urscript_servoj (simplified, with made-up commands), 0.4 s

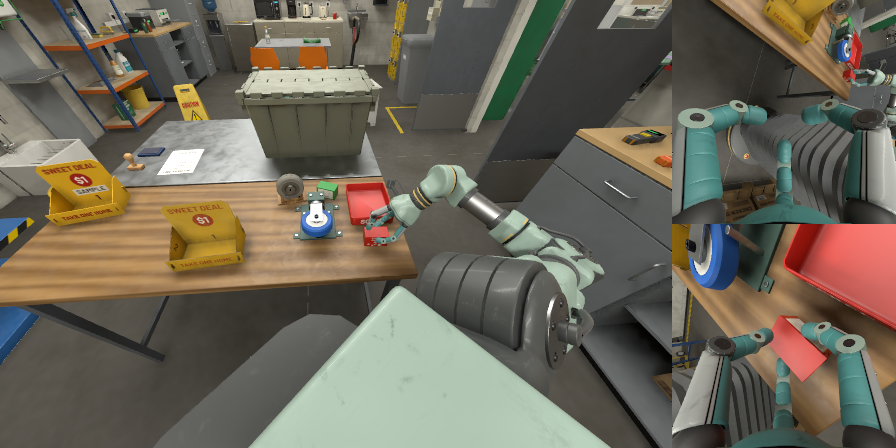R joints 143 125 -136 111 -110 89 -78, 321 -468 886, 45 46 -77, -53 -55 -64, 42, tips 0 -23 147, 28 15 149, -28 15 149. L joints 90 81 -80 122 -79 71 -56, 403 252 1077, 21 -68 -71, 20 -68 71, 43, tips 0 29 133, 25 -15 132, -26 -15 133. Torso joints 372. Base. Head -45 47. Camera 80 -56 1406, 48 -48 -73, -70 -71 0
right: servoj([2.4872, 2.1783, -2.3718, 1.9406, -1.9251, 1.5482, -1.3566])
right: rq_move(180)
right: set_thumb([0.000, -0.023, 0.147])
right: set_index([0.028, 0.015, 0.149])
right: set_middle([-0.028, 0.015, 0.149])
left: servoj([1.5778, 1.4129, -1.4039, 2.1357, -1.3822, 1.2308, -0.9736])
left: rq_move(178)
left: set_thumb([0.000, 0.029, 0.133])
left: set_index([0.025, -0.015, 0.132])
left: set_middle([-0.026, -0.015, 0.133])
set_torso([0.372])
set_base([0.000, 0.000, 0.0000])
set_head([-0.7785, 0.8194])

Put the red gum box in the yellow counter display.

right: servoj([2.4725, 2.1643, -2.3256, 1.9691, -1.9209, 1.5688, -1.3162])
right: rq_move(207)
right: set_index([0.023, 0.013, 0.148])
right: set_middle([-0.023, 0.014, 0.148])
left: set_index([0.025, -0.015, 0.133])
set_base([0.000, 0.000, -0.0001])
